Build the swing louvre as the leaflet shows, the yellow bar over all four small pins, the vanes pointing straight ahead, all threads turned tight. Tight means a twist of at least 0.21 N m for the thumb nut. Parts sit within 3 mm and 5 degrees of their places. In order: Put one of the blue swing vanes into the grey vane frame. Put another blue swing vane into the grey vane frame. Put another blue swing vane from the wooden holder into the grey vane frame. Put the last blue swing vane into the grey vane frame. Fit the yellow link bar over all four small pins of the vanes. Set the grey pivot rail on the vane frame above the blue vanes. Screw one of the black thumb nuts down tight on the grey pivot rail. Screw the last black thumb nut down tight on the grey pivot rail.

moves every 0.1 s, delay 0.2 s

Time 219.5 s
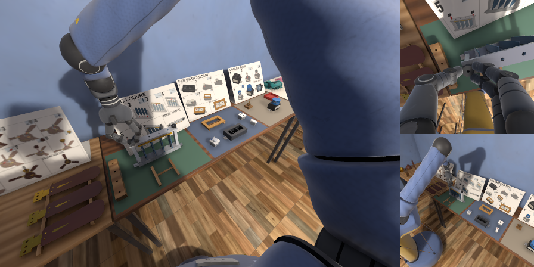C542 R421603356500600499599500516017t500479676i515519677m485517677e520463345

R500500502501552499500e506519518
R501500502500553499500
R502499501500553500500e506519516
R502499501501552500500
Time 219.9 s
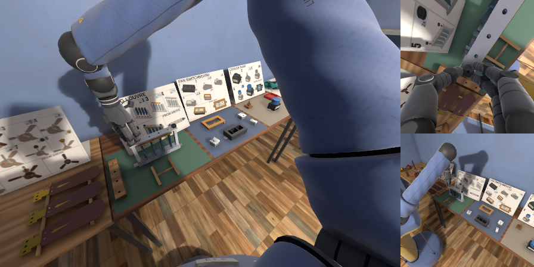C542 R421603357500600499582500443017t500479676i515519677m485518678e523471352

R502500501501550499500
R502500500500550499500e503518513
R502499500500551499500
R503499499500550499500
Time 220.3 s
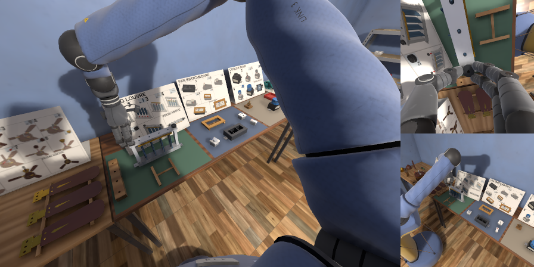C542 R422603357499600500521500402017t500479676i515520677m485518678e526478359

R502500499500550500500e504517511
R502499499500551500500
R502499498500550499500
R502500498500550499500e500516509
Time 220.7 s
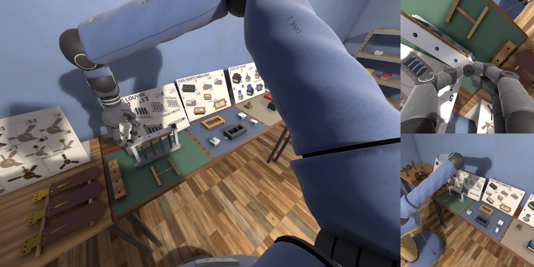C542 R422603357499600500450499414017t500480676i515520677m485518678e528485363

R501500497500550499500
R501499497500550499500t500506498m500495498
R500500497500550499500e499515507
R500499497500550499500
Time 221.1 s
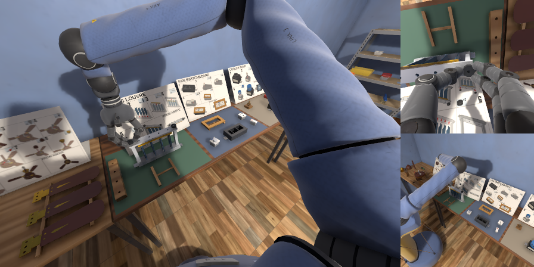C542 R423604357499600500405499470017t500480676i515521677m485519678e529491367

R500499497500550499500
R499500497500547500500e499514506
R499499498500530500500
R500499498500511500500
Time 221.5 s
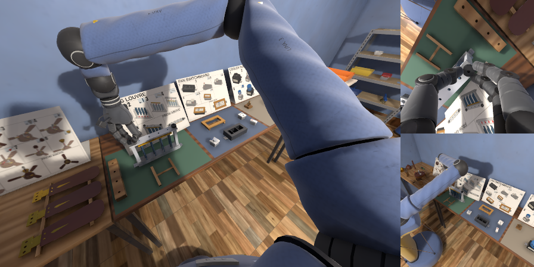C542 R423604356500600500409500541017t500480676i515520677m485518677e529498370

hold
hold
R499498498500499499500t500505498i500493498m500497499e498496498
R499498498500497499500t500502500i500498500m500499500e498489495
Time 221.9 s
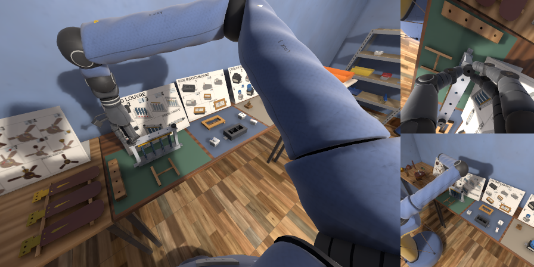C542 R423603356499600500418499557017t500480676i515520677m485518677e529499371

R499497498501493500500t500499500i500501500m500501500e499485493
R499497499501488500500t500498500i500502500m500502500
R499497499500480500500t500497500i500502500m500503500e501499500
R499498499500471500500t500498500
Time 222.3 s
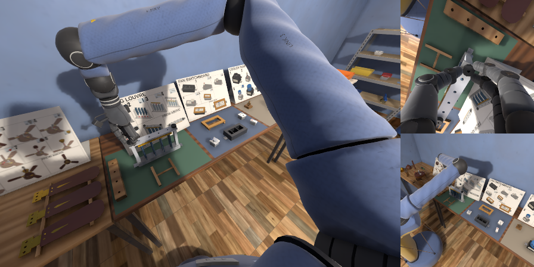C542 R423603356500600501414500551019t500479676i515522678m485519678e528495368

R500499500500461500500t500498500m500502500
R500499500500453500500t500498500m500502500e500489494
R500499500500450500500i500501500m500502500
R499499499500449500500m500502500e499486492
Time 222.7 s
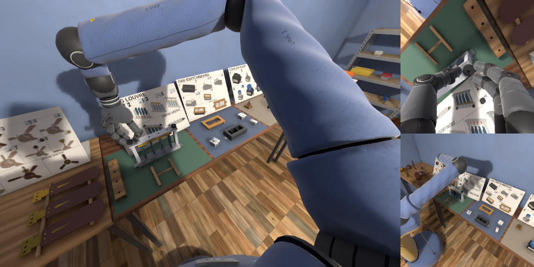C542 R423603356500600500400500506024t500476676i515523678m485522678e528493368

R499499500500449500500
R499499500500450500500e498485491
R499499500500450500500
R498498499500450500500
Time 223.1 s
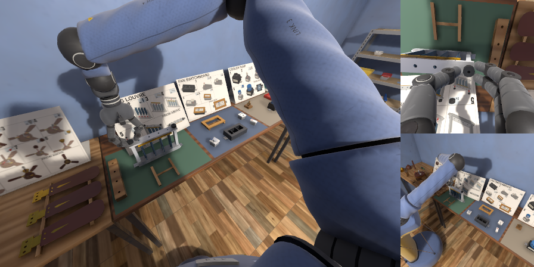C542 R423603357500600500423500436026t500475676i515524678m485524678e528486364

R498499499500449500500t500499500e496486490
R499499500500450500500
R498499499500450500500e495484488
R498499499500450501500
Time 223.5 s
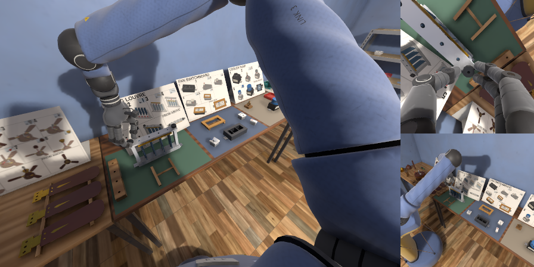C542 R422603357500600500486500401027t500474676i515524678m485524678e526480360

R498499499500450501500e494484487
R499499498500449500500
R499498498500449500500
R498499498500448500500e492485485
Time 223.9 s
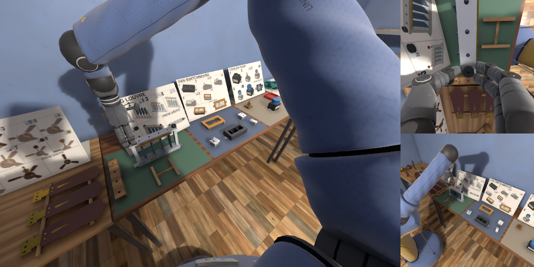C542 R422603357500600500556500417027t500474676i515524678m485524678e524473354

R499499498500448500500
R499499497500447500500e491484482
R499499498500447501500
R499499498500447501500e491484481
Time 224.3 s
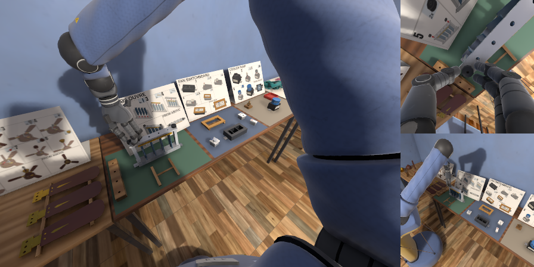C542 R422603357501600500598499479027t500474676i515524678m485524678e520465347

R500499498499447500500
R500499498500447500500
R500500498500448500500
R500499498500447501500e488487480
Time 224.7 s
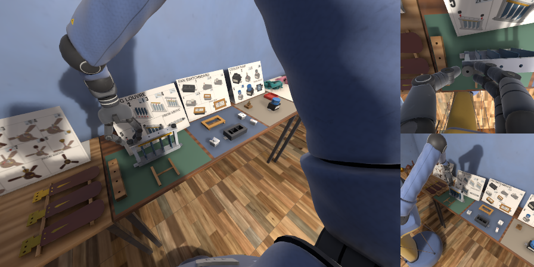C542 R422603356501600500584499554028t500474676i515524678m485524678e516458338

R500499498500447501500
R501500498500448500500
R501501498500456500500
R500502499500475500500
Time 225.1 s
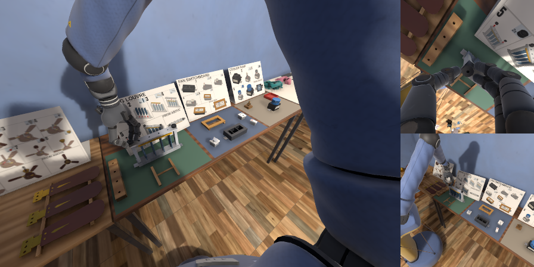C542 R422603356500600501522499598028t500474676i515524678m485524678e512452329

R500502499500492500500e501505506
hold
hold
Rm500501501
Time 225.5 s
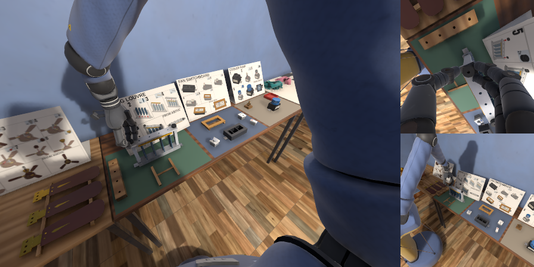C542 R422604356500600501489499599027t500474676i515524678m485524677e510450326

hold
R499500499m500501501
R499501499m500501501
R499502499
Rm500502501
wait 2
R500499499m500503502
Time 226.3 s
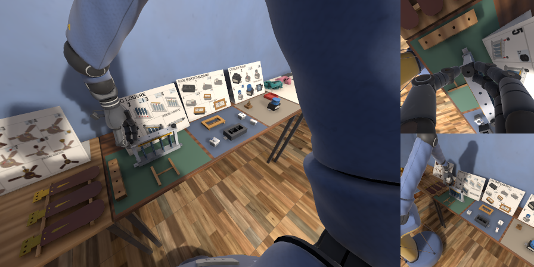C542 R422604356501600501490499599027t500474676i515524678m485523677e509450326

R500497499
hold
R499498499m500502501
Rm500501500
Rm500500499
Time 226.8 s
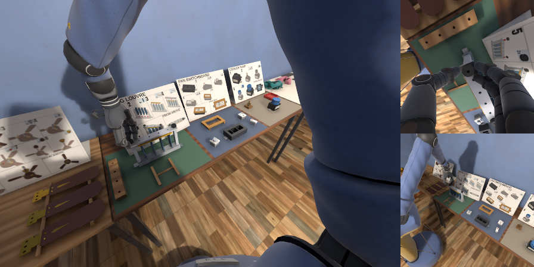C542 R422604356501600501490499599028t500474676i515524678m485525679e510450326

Rt500504500i500497500m500493499
R500499498500501500500t500511500i500489500m500489499
R499499498500503500500t500501500i500499500m500497499
R499499499500505500500t500504498i500497499m500497498
R499499500500507500500t500506497i500495498m500495498
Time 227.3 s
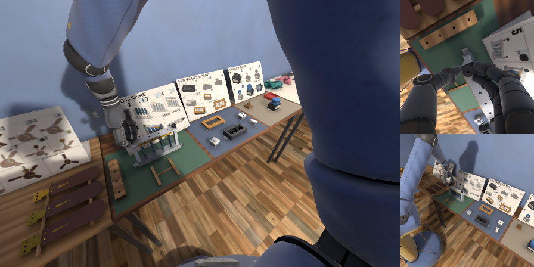C542 R422604356500600501490499600021t500477677i515521678m485521678e510450326

R499499500500515500500m500495498
R499499499500525500500i500496499m500496499
R499499499500538500500t500507498
R498499500500548500500t500508497i500495498m500496499e508514521
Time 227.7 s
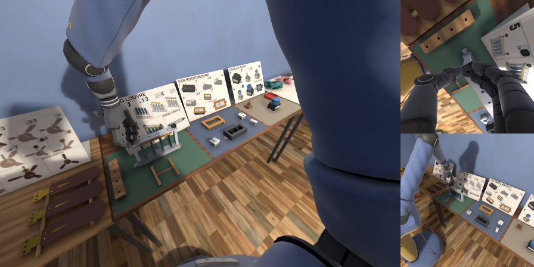C542 R422604356500600500503500600018t500478676i515519677m485518677e511451328

R498499500500553500500t500509497
R499499500501554499500i500495498m500495499
R499499501501554499500
R499498501500554499500t500509497e508518521
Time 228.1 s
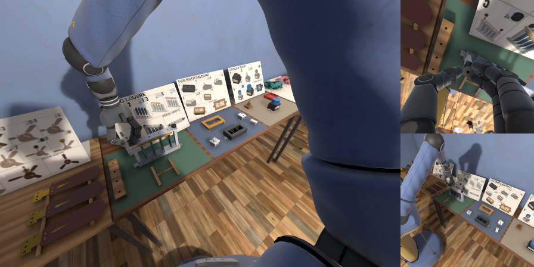C542 R422604356500600500563500578017t500479676i515519677m485518677e516456336

R500498501500554500500
R500499501501552500500
R500499501501551499500e507518518
R501499500500551499500
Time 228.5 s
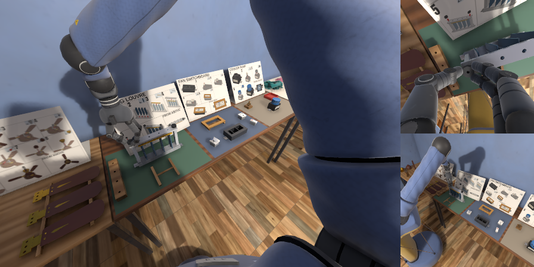C542 R421604357500600499600500510016t500479676i515518677m485518678e520464345

R501498500500552499500e507518516
R501499500500552499500
R501499500501551499500
R501498499501551500500e505518515
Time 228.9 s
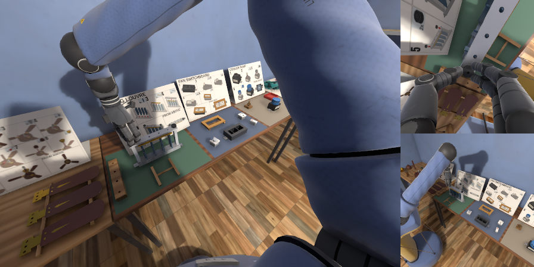C542 R422604357500600499579500439016t500479676i515518677m485518678e523471353

R501499499500552500500t500508497i500496499m500493498
R501499499500552499500e504517513
R501499499500551499500
R501499498500551499500e503516510
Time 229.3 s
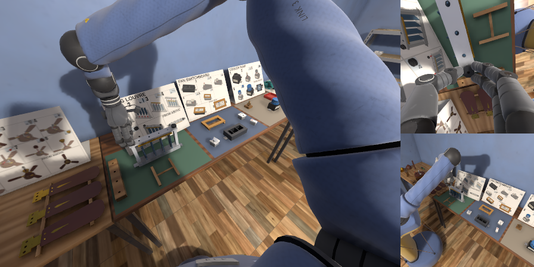C542 R422604357499600500515500401015t500480676i515518677m485519678e526479359

R501499498500550500500
R500498498500550500500
R500499498500549499500e500515509
R500499498500549499500
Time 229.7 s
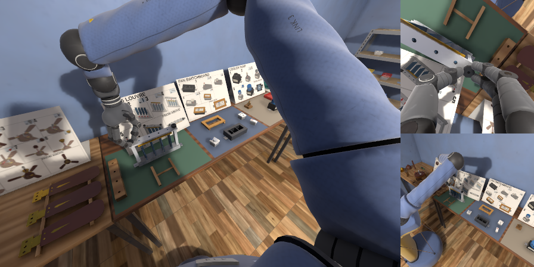C542 R423603357499600500444499417015t500481676i515518677m485519678e528485363

R499498498500549499500i500494498m500491497
R499498498500549499500e499515507
R499499498501549499500
R499498498501549500500
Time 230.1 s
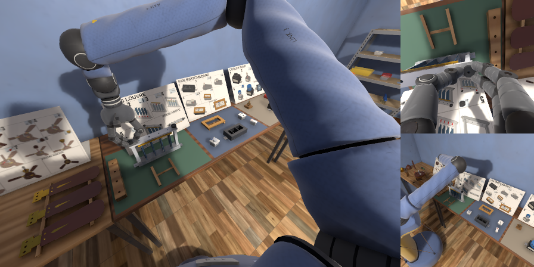C542 R423604357499600500403499475015t500481676i515518677m485519678e529492367

R499498498500550500500e499514507
R499499499500550500500
R499498499500543499500
R499498499500525499500
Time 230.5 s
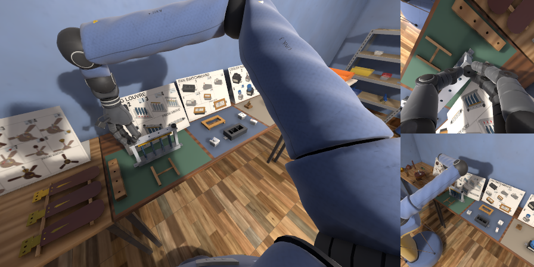C542 R423604356499600500411499545015t500481676i515518677m485519678e529498370

R499498499500509500500
R500498499
hold
Rt500505498i500497499m500496498e499495497
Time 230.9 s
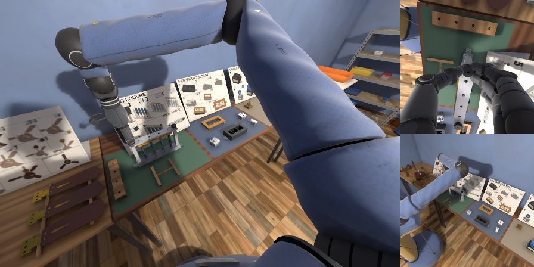C542 R422604356500600500436500577015t500480676i515517677m485518678e528501372

R500497499501498500500t500501500i500499500m500499500e499490495
R500497499501496500500t500499500i500501500m500501500e499485493
R500497499500492500500t500498500i500503500m500502500e499485493
R500496499500486500500t500497500i500504500m500504500e500495498
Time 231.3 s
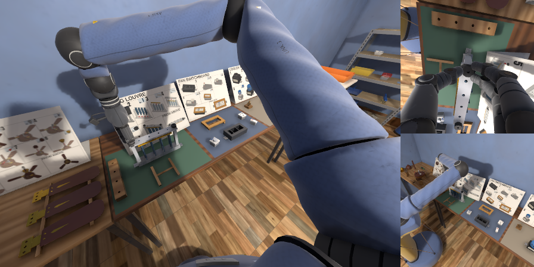C542 R422604356500600501436499577016t500479676i515518677m485518678e528499370

R500498499500477500500t500497500
R499499500500468500500t500499500
R499499500500460500500m500502500e499491495
R499499499500454500500
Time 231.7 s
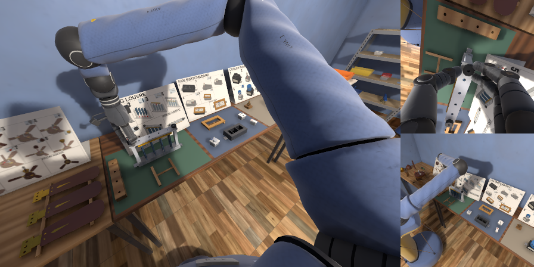C542 R423603356500600501422499562023t500476676i515522678m485522678e528496369

R500499499500451500500e499487493
R500499499500450500500t500499500i500501500m500501500
R500498500500451500500i500502500
R499499500500451500500t500498500e498486492
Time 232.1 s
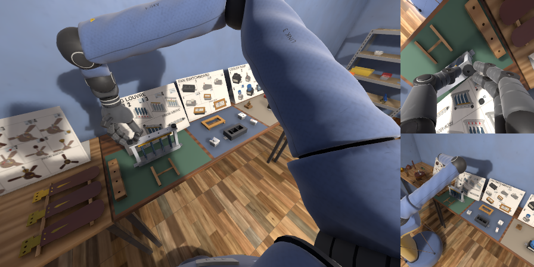C542 R423603356499600500400499503024t500476676i515522678m485523678e528491367

R499499500500451500500
R499499500500449500500e497485490
R499499499500448500500
R498498499500449501500e496485489
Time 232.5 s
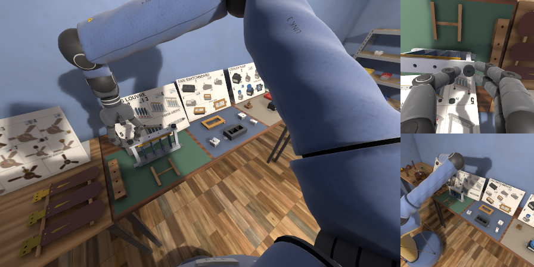C542 R423603357500600500423500436027t500474676i515524678m485524678e527484363

R498499500500449501500
R499499499500449500500
R499499499500449500500e493484487
R498499499500449500500
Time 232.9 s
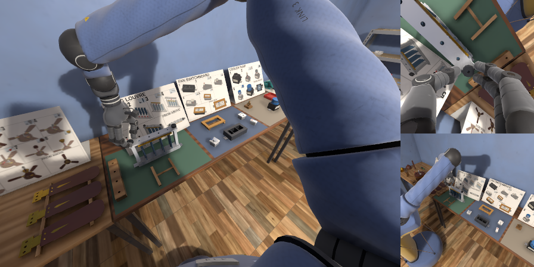C542 R422603357499600499488499401027t500474676i515524678m485524678e526477358

R498498498500449501500
R498499498500449501500e493484485
R499499498500449500500
R498499498500448500500
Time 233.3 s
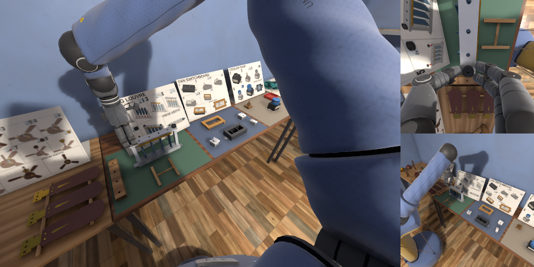C542 R422603357500600499559499420027t500474676i515524678m485524678e523471352

R499499498500448501500e492485483
R500499498500446501500
R500498498500446501500
R499498498500446500500e489485481
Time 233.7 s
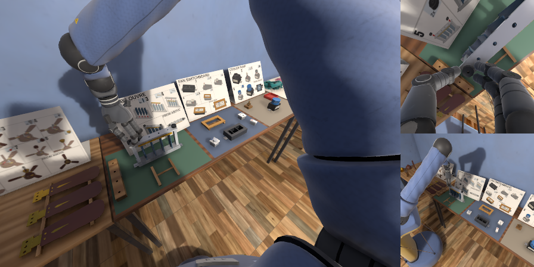C542 R421603357501600499599499483027t500474676i515524678m485524678e519463344

R499500497500446500500
R499500497500447500500e487486479
R500500498500447500500
R501499499500447501500
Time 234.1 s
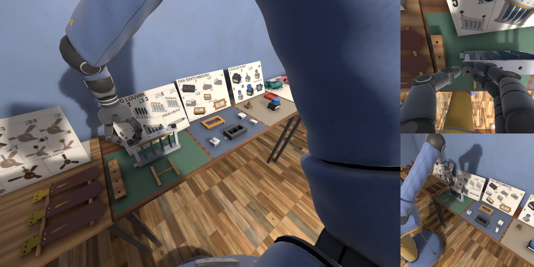C542 R421603356501600500581499558027t500474676i515524678m485524678e515456335

R501500499499446501500e488489479
R501500499499447500500
R500499498500464500500
hold
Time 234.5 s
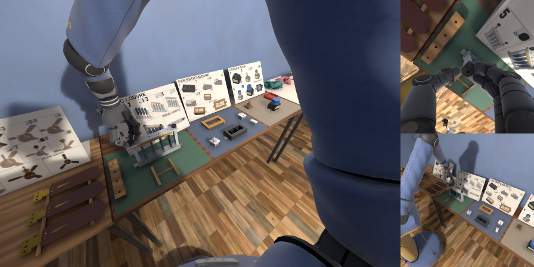C542 R422604356500600500515500599027t500474676i515524678m485524678e510450326

hold
R500499500500500500500
hold
hold
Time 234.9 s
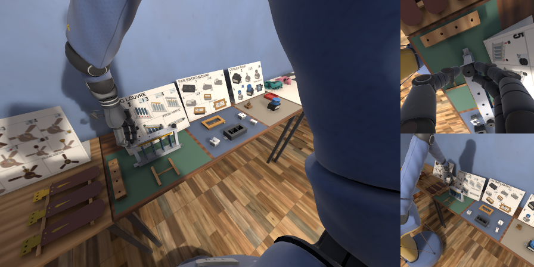C542 R422604356500600500484500599027t500474676i515524678m485524678e507448321

R500499499500502500500t500502501i500498501m500497500e503504508
R500499499500503500500t500510501i500490501m500489500e506506513
R500499500500505500500t500502500i500499500m500498500e507508514
R500499500500507500500t500506497i500495498m500495498e506508513
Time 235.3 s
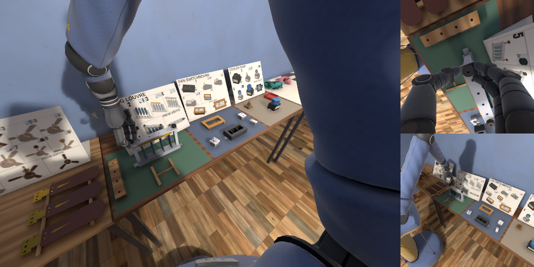C542 R422604356500600500484500599027t500474676i515524678m485524678e508448322

R499499499500515500500t500509495i500495497m500494497
R499499499501525500500t500509497
R499498500501538500500t500506498i500496499m500497499
R498498500500548500500t500507498m500497499
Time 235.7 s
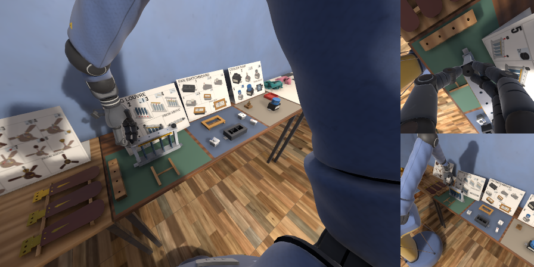C542 R422604356500600500497500600017t500478676i515519677m485518677e511451327

R498499501500552499500t500508497i500496498
R499499501500553499500t500509497i500495498m500496499
R498498500501554500500i500496499e508517521
R499498501501554500500
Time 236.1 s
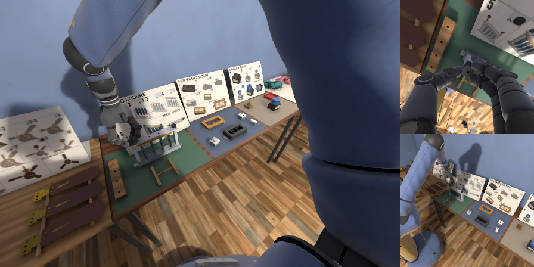C542 R422604356500600500557500582016t500478676i515518677m485516677e515456336

R499498501501553499500m500495499
R500498502500553499500t500509497i500495498m500495498e507519520
R500499502500554500500
R500499501501554500500e508519518
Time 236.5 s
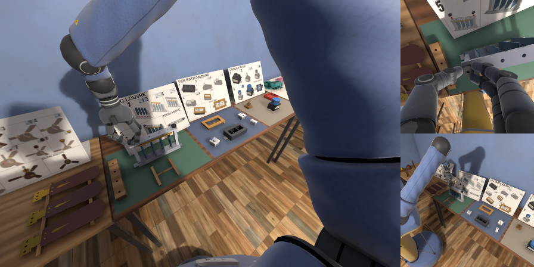C542 R421604357500600500598500519015t500479676i515518677m485517677e519463345

R501498501501553499500
R501498501500551499500i500495499m500493498
R501499501500551499500e506518516
R502498500500551500500
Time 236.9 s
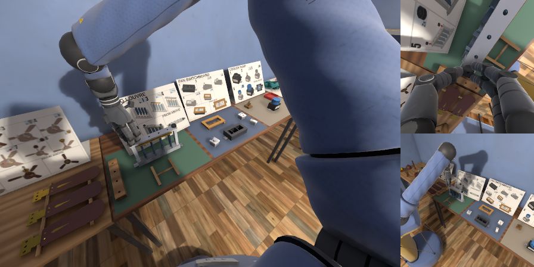C542 R421603357500600499583500444015t500480676i515518677m485517677e523470352

R502498500501551499500e505517514
R502499500500551499500
R501499499500550499500e502510507
R501499499500547500500e501506504
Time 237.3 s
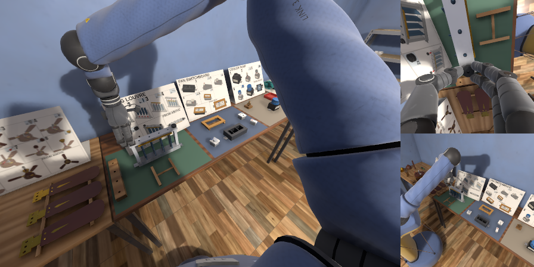C542 R422604357499600499524499403015t500480676i515518678m485518678e526478358

R501498498501546499500m500491497
R501499498500548499500
R501499498500550500500e502517510
R501498498500551500500
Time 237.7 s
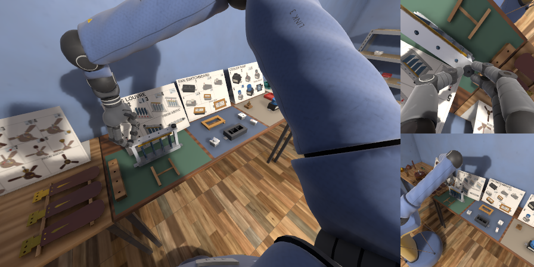C542 R422604357499600500455499411015t500480676i515518678m485518678e527482362

R500498498500551499500
R500499498500550499500e499515508
R499499498500550499500
R499498498501550499500
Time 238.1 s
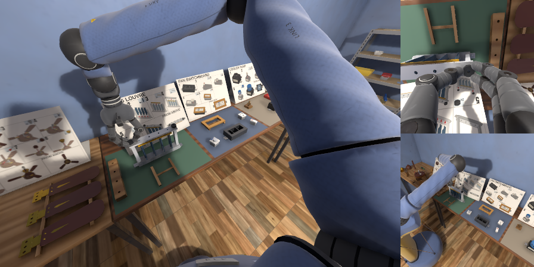C542 R423604357499600500407499464015t500481676i515518678m485518678e529489366

R499499498501551500500e499515507
R499499498500551500500
R498498498500549500500
R499499499500534499500e497509504
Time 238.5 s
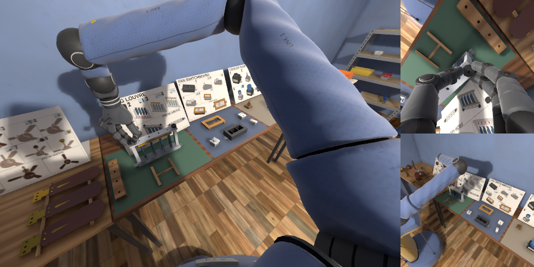C542 R423604356500600501407499536015t500480676i515518678m485518678e528495369

R499498499500514500500
R499498499500503500500
hold
Rt500507498i500496498m500493497
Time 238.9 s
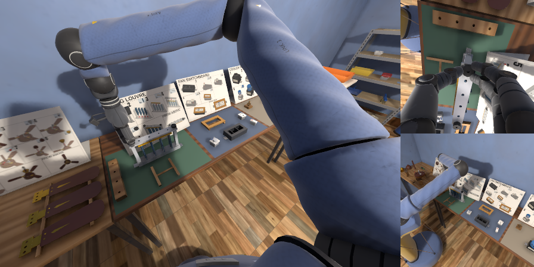C542 R422604356500600500435500576015t500480676i515518678m485517678e528499370

R500498499501498500500t500503499i500498499m500497499e499495497
R500497499501497500500t500499500i500501500m500501500e499490495
R500496499500494500500t500498500i500502500m500502500e500490495
R500497499500490500500t500497500i500503500m500503500
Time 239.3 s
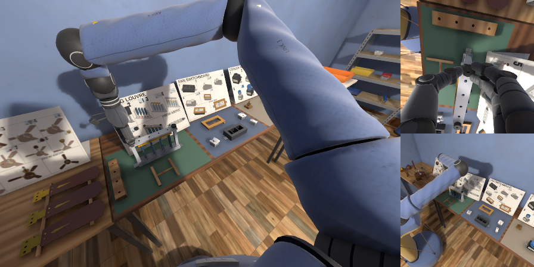C542 R422604356500600500435500576015t500479676i515518678m485517678e528498370

R500498499500481500500t500496500i500504500m500504500
R500498499500472500500t500497500
R499498499500462500500t500499500e500490495
R499499499500454500500i500502500m500503500
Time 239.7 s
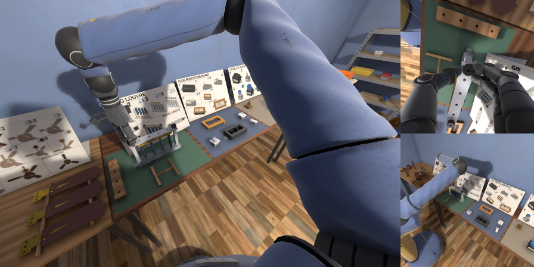C542 R423603356500600501424499565022t500476676i515521678m485520678e528494368

R500499499500450500500e499487493
R500499500500450500500t500499500
R499499500500450500500e499486492
R499500500500450500500
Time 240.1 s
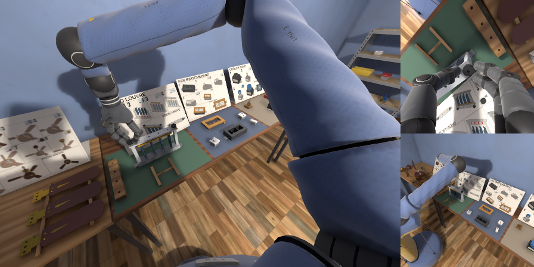C542 R423603356500600500400500507026t500475676i515524678m485524678e528489366

R499499500500449500500e498485491
R499499500500449500500
R499498500500449500500e497484489
R499499500500450500500
